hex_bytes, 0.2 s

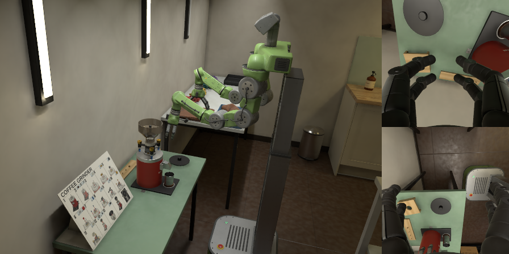R 96 786 2147, -1 100 0, 97 0 -26, 126, tips 18 -81 143, 18 81 143, -18 81 143, -18 -81 143. L -77 863 1839, -17 99 0, -5 -1 -100, 33, tips 19 25 146, 18 -24 146, -18 -24 146, -18 24 146. Base. Camera 1811, 3 40 92, 100 -7 0

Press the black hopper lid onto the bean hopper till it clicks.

8BC82982C7FF7F37F50008008008008008008008008008008008008009276D8A5780281A82ABDC800800800800800800800800800800800800800800800
